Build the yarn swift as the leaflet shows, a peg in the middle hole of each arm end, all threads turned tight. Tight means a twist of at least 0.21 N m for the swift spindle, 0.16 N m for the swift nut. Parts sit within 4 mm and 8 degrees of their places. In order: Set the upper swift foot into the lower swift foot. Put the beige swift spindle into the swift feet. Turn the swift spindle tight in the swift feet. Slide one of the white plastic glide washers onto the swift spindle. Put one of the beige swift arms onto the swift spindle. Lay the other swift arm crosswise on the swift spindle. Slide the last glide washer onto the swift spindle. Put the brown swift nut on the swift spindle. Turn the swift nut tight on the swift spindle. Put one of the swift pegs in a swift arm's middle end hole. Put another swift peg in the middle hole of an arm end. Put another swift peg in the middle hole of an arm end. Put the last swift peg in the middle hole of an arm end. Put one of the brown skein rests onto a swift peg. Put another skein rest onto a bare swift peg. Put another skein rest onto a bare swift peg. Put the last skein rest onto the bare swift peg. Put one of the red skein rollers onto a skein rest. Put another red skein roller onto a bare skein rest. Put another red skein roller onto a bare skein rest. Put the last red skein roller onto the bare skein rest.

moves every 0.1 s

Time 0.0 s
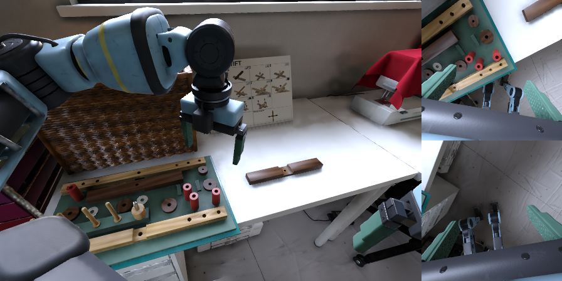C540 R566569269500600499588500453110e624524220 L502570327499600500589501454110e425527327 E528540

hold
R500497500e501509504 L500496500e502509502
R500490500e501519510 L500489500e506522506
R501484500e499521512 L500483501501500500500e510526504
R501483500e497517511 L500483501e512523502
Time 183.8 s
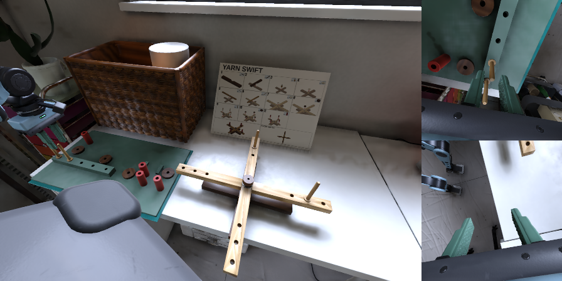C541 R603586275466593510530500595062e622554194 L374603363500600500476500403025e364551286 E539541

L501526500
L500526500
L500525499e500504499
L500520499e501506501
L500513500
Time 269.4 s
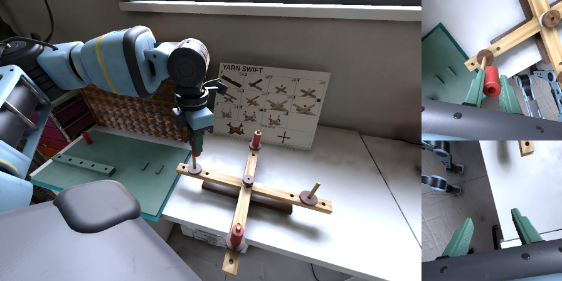C541 R603585275466593510530500595062e622553194 L494582338499600500547500412023e414532337 E539541

L553499488500494499500e551487512
L553500488500494499500e552490509
L553500488500493500500e554492505
L554499489500493500500e555492501
L553500489500494499500
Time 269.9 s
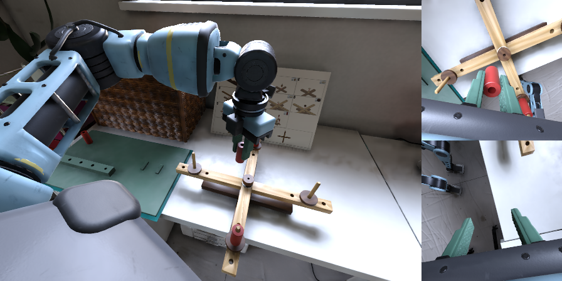C541 R603585275466593510530500595062e622553194 L524581332499600500558500418023e444526341 E539541

L553499489500494499500
L552500489500494499500
L553500489500494499500e552498487
L553500489500493500500e552499483
L553500489501493500500e551501479
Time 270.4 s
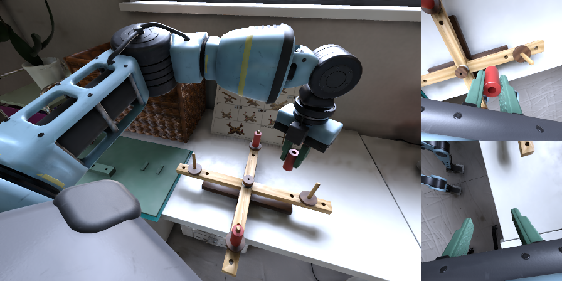C541 R603586275466593510530500595062e622553194 L553582325499600499568500426023e473526335 E539541

L552501489501494499500e549503476
L545500491501496499500e544502475
L536500493500497499500
L520500496
hold
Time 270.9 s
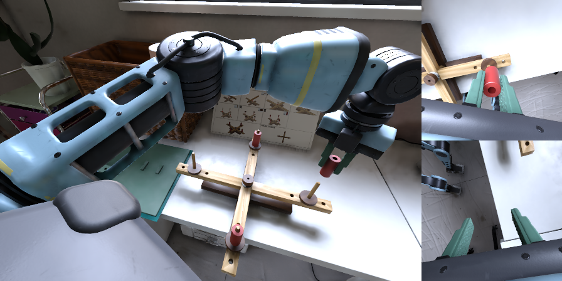C541 R603585275466593510530500595062e622553194 L572581320500600500572500431023e494527324 E539541

hold
hold
L496502496
L492505492
L490506491
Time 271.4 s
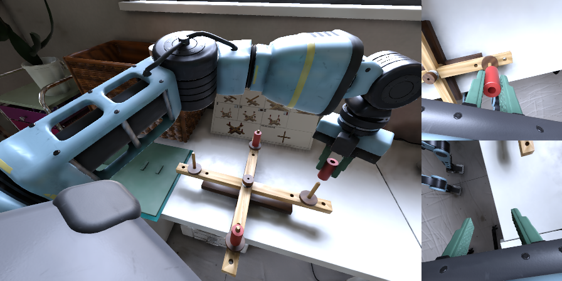C541 R603585275466593511530500595062e622553194 L569583319501600500572500431023e492527325 E539541

L490506491
L494505494
L498505498
L500507500500500501500
L500508500
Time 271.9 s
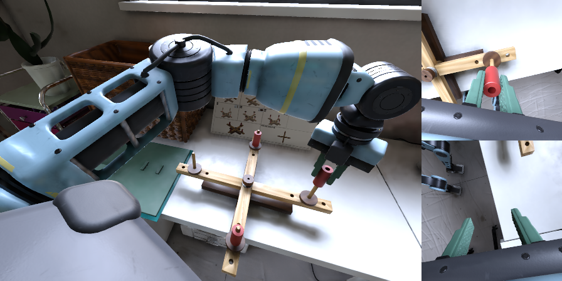C541 R603585275466593510530500595062e622553194 L567586316500600500572500431023e490529327 E539541

hold
L500501500
hold
hold
L500508500
L500516500
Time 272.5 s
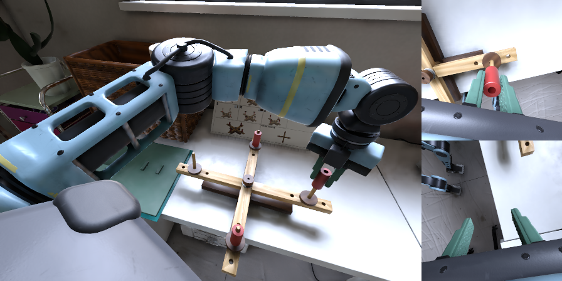C541 R603585275466593511530500595062e622553194 L567589317500600500572500431023e490530327 E539541

L500520500
L500519500e499506501
L500519500
L500518500
L500515499
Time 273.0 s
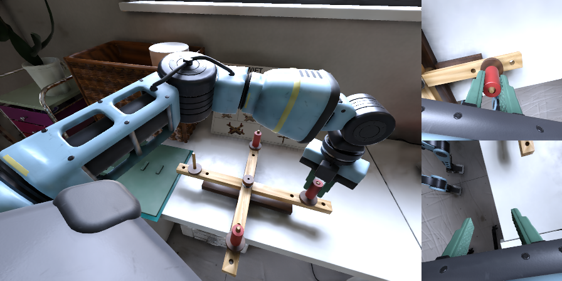C541 R603586275466593510530500595062e622553194 L567600317499600500572500431023e491535327 E539541

L500509499
L500505500
hold
hold
hold
L499500500500500500514
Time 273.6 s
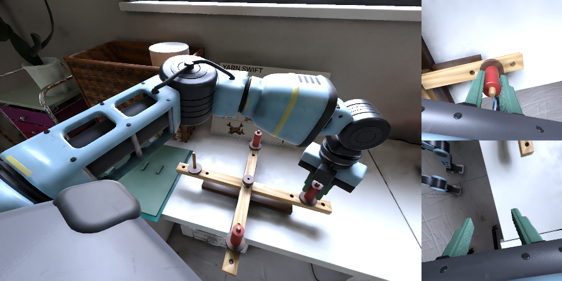C541 R603585275466593510530500595062e622553194 L567602317500600500572500431023e491537327 E539541

hold
hold
hold
L501491500
L501476500
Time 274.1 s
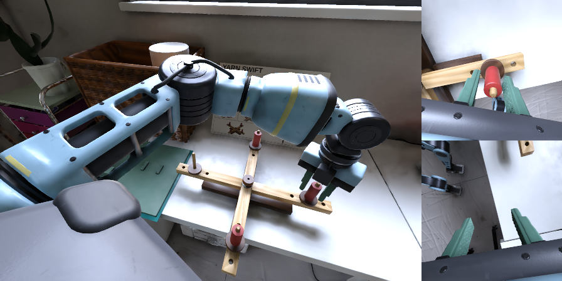C541 R603585275466593510530500595062e622553194 L567600317500600500572500431037e491536328 E539541

L494468503
L481469508e481481509
L468478512e468484516
L456490517e457490521
L450498519e450497522
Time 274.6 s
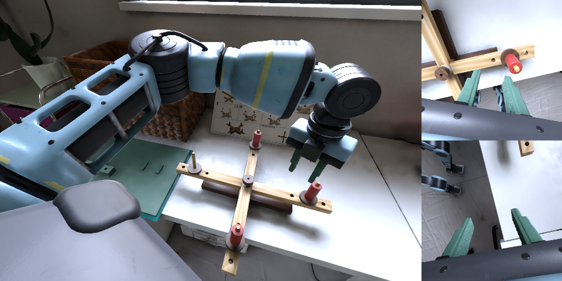C541 R603585275466593511530500595062e622553194 L554587322500600500572500431037e478528334 E539541

L449500519e448499519
L449500519e448500515
L449499520500500500500e447499511
L448501520e446503508
L449500519e448503504
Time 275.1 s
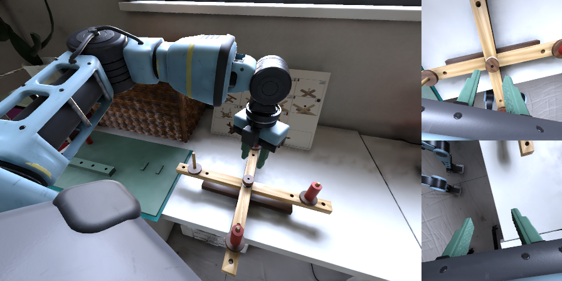C541 R603585275466593511530500595062e622553194 L526587333501600500572500431037e449528342 E539541

L449500519e450503500
L449500519
L450500519
L449500520
L450500520
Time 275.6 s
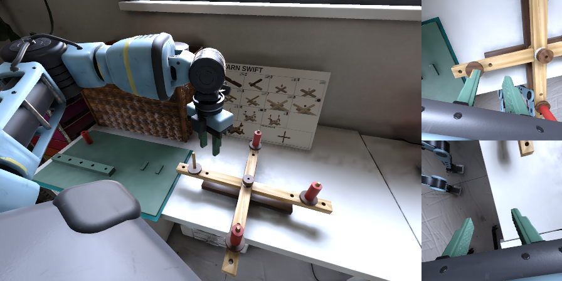C541 R603585275466593511530500595062e622553194 L498587343501600500572499431037e420532339 E539541

L449500520e454506484
L450502519
L450504519
L450506519
L450507520501500501500
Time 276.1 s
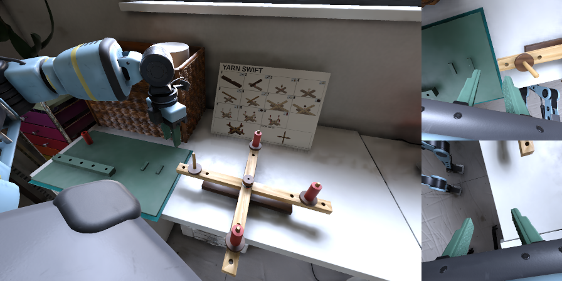C541 R603586275466593510530500595062e622553194 L470589354501600499572499431037e396538329 E539541

L450507520
L450507520
L450507519
L450507519
L450507520
